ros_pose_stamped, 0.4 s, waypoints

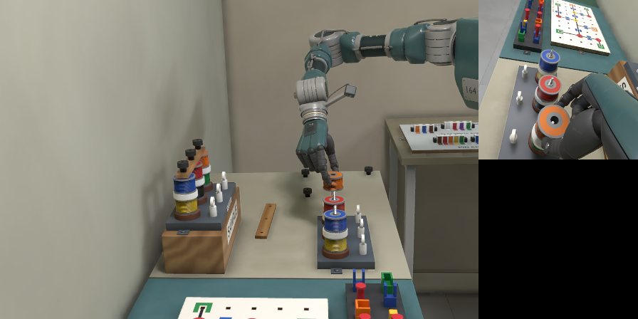R 470 -86 136, -22 27 -94, 78 63 0, 28, tips 15 16 124, 15 73 125, 7 45 63, -10 43 55, -22 42 51. Base. Camera 1220 1091 620, -38 -87 -30, -91 42 -6
pose: {position: {x: 0.4696, y: -0.0855, z: 0.1363}, orientation: {x: -0.426, y: -0.887, z: -0.077, w: 0.160}}
gripper: {position: 0.0278}
thumb: {thumb_x: 0.0148, thumb_y: 0.0163, thumb_z: 0.1243}
index: {index_x: 0.0149, index_y: 0.0733, index_z: 0.1254}
middle: {middle_x: 0.0067, middle_y: 0.0447, middle_z: 0.0625}
ring: {ring_x: -0.0104, ring_y: 0.0432, ring_z: 0.0554}
little: {little_x: -0.0221, little_y: 0.0417, little_z: 0.0506}
base: {forward: 0.0000, left: 0.0000, turn_left: 0.000}

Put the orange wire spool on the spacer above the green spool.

pose: {position: {x: 0.4700, y: -0.0856, z: 0.1107}, orientation: {x: -0.426, y: -0.887, z: -0.077, w: 0.159}}
gripper: {position: 0.0126}
thumb: {thumb_x: 0.0158, thumb_y: 0.0305, thumb_z: 0.1223}
index: {index_x: 0.0161, index_y: 0.0604, index_z: 0.1233}
middle: {middle_x: 0.0067, middle_y: 0.0449, middle_z: 0.0632}
ring: {ring_x: -0.0102, ring_y: 0.0427, ring_z: 0.0556}
little: {little_x: -0.0215, little_y: 0.0412, little_z: 0.0509}
base: {forward: 0.0000, left: -0.0002, turn_left: 0.000}
